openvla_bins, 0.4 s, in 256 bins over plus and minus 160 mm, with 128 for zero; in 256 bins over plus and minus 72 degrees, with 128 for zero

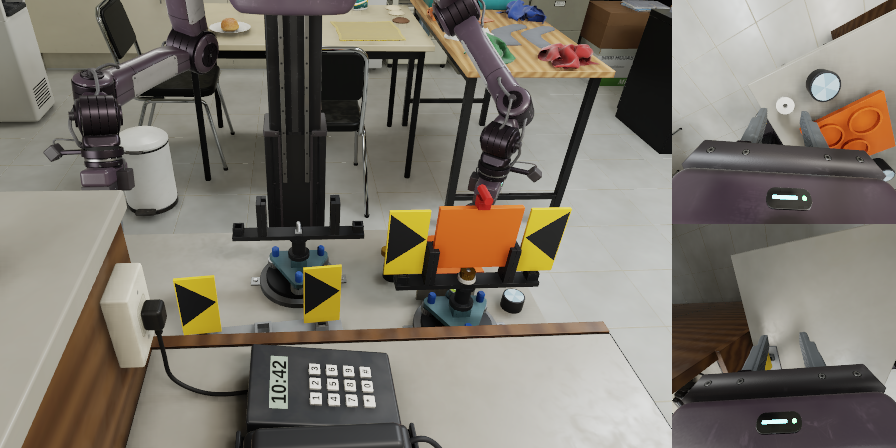R -411 12 982, 0 96 27, -7 -27 96, 44. L 343 -9 1254, -3 81 58, -44 51 -74, 47. Base. Camera 764, 3 -81 -58

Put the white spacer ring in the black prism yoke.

128 128 128 128 128 128 101 128 146 139 128 128 128 109 128 128 128
